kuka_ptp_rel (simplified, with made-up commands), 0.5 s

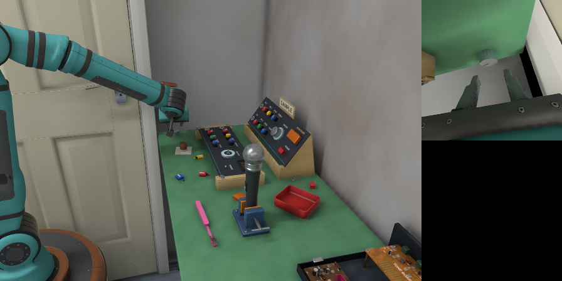R joints -35 3 119 59 53 -102, 493 486 52, -15 73 -67, -98 -19 0, 44. Camera 730 -729 571, -7 90 -44, 100 7 -1

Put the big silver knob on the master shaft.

PTP_REL {A1 -0.01, A2 1.11, A3 1.55, A4 1.82, A5 -1.34, A6 -2.94}
